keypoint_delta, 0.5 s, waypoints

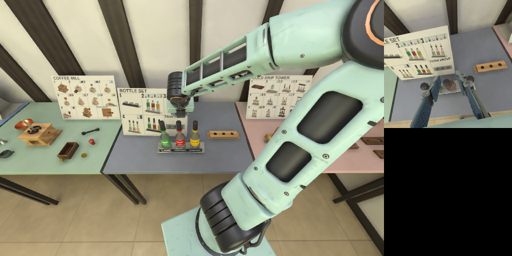R -52 444 502, -6 82 57, 100 0 10, 45. Base. Camera 731, 0 74 67, 100 0 0

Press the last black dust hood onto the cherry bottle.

R552473503467500499534500505 B500500500
